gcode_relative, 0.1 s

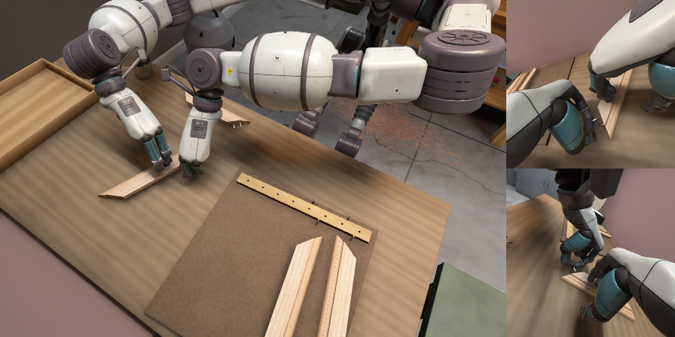R 832 -266 37, 4 10 -99, 35 93 11, 52, tips 21 22 154, 30 94 155, 6 94 154. L 791 -181 6, -5 -15 -99, -88 -46 11, 0, tips 24 -49 133, 28 -66 136, 9 -56 78. Base. Camera 1097 162 640, -49 -28 -83, -53 85 3

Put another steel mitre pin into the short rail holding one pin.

T1 G91 G1 X0.0 Y0.0 Z0.0 A0.0 B0.0 C0.0 S51.1
T2 G91 G1 X0.2 Y-2.5 Z-0.8 A0.0 B0.0 C0.0 S0.5
